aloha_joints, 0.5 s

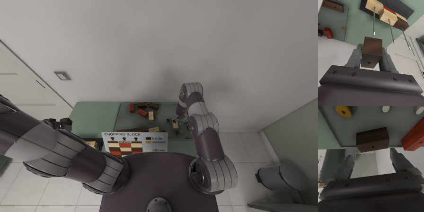R joints -7 77 -3 103 89 -32 -7, 451 -260 90, 12 -52 -84, 97 24 -1, 94. L joints 67 27 -9 132 -125 -22 78, 274 516 363, 39 14 -91, -26 97 4, 44. Torso joints 895. Base. Head 0 54. Camera 15 2 941, 58 0 -81, 0 -100 0
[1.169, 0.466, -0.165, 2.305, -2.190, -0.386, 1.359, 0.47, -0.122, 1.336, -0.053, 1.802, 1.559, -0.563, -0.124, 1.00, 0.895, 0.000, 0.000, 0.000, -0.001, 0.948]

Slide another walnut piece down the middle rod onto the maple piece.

[1.184, 0.536, -0.093, 2.283, -1.916, -0.324, 1.046, 0.36, -0.135, 1.432, -0.058, 1.696, 1.589, -0.556, -0.152, 1.00, 0.895, 0.000, 0.000, 0.000, 0.001, 0.949]
